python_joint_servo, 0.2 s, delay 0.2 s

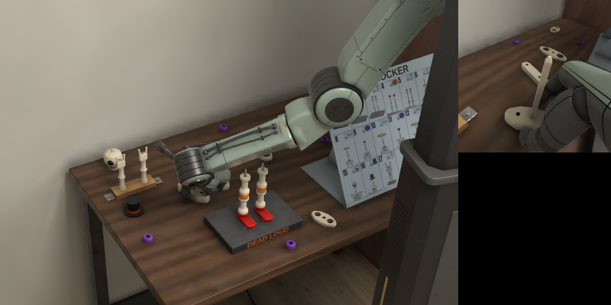R joints -75 21 44 -42 -82 156, 358 407 22, 36 21 -91, 51 -86 0, 22, tips 19 26 149, 20 83 150, 8 52 89, -13 48 79. Torso joints 775. Base. Camera -1049 776 1216, 76 -25 -60, -28 -96 3
arm.servo_j([-1.318, 0.361, 0.765, -0.732, -1.430, 2.727])
arm.gripper.move(0.022)
arm.move_thumb(0.019, 0.026, 0.149)
arm.move_index(0.020, 0.083, 0.150)
arm.move_middle(0.008, 0.052, 0.089)
arm.move_ring(-0.013, 0.048, 0.079)
torso.move(0.775)
base.move(0.000, 0.000, 0.000)

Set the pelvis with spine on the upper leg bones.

arm.gripper.move(0.005)
arm.move_thumb(0.020, 0.040, 0.146)
arm.move_index(0.022, 0.068, 0.147)
arm.move_middle(0.008, 0.052, 0.085)
arm.move_ring(-0.013, 0.048, 0.075)
